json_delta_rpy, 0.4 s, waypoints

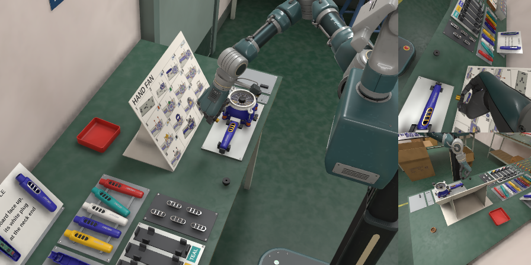R 467 -166 898, 5 -36 -93, 33 89 -32, 9, tips 15 30 124, 15 64 125, 7 45 63, -10 42 56, -22 41 51. Base. Camera 181 906 1963, 21 -66 -72, -94 -35 5

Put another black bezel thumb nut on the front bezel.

{"arm": {"position": {"x": 0.0, "y": -92.4, "z": -0.5}, "rotation": {"roll": -7.1, "pitch": -21.7, "yaw": -10.4}, "grip": 0.00, "thumb": {"thumb_x": 0.9, "thumb_y": 10.6, "thumb_z": -2.9}, "index": {"index_x": 1.3, "index_y": -9.9, "index_z": -2.7}, "middle": {"middle_x": 0.0, "middle_y": 0.1, "middle_z": 0.0}, "ring": {"ring_x": 0.0, "ring_y": -0.2, "ring_z": 0.3}, "little": {"little_x": 0.4, "little_y": 0.0, "little_z": 0.1}}, "base": {"forward": 0.2, "left": 0.2, "turn_left": 0.0}}
